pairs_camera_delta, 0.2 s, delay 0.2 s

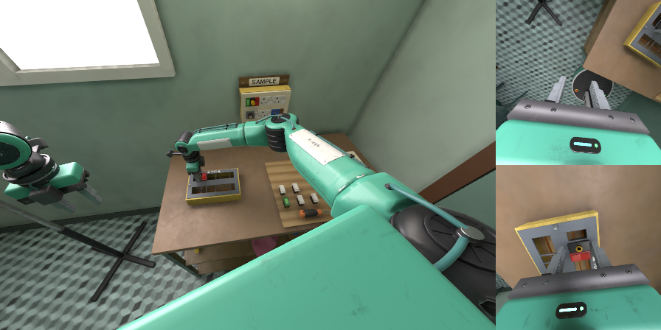R -238 49 803, 0 65 76, -12 -75 65, 52. L -434 102 437, -1 66 75, 92 -30 27, 48. Base. Head -24 49. Camera 714, 0 -66 -75

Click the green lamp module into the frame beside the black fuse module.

R: position x=+65 y=-5 z=-35 rotation rx=+0.0 ry=-0.6 rz=-0.2 grip=+8 | L: position x=+0 y=+0 z=+0 | base forward=+0 left=+0 turn_left=+0.0 | head pan=+0.1 tilt=+0.1
